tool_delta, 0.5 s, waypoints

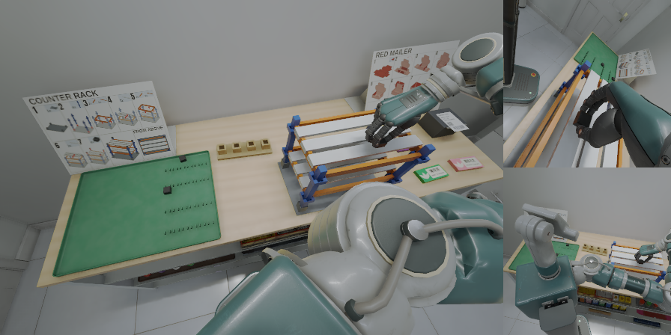R 346 406 352, -1 100 1, -98 0 -21, 21, tips 15 28 124, 23 64 125, 6 64 125, -10 43 56, -22 42 51. Base. Head -41 57. Camera 1566, 0 84 54, 100 0 0

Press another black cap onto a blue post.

R530379495501500500485t503523492i498488496m499489495r500500500l500500500 E501500
